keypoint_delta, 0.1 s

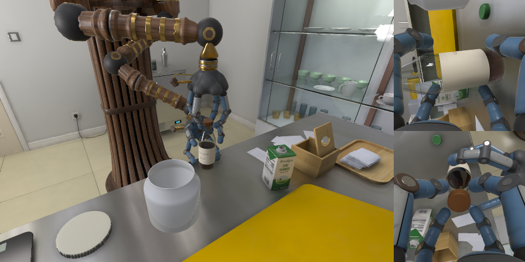R 34 311 678, 0 100 0, 55 0 83, 54, tips 0 -36 178, 36 -3 178, 3 38 178, -38 2 178. L 32 438 684, 21 24 -95, -73 68 1, 114, tips 0 67 179, 67 0 178, 0 -66 179, -67 0 179. Camera 508, 0 46 89, 100 1 0

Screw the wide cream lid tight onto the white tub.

R499492499499500497504500504t500498500i502502500m497501501r499499500 L500500500492507500507493499t500505500i505499501m501494500r495500500
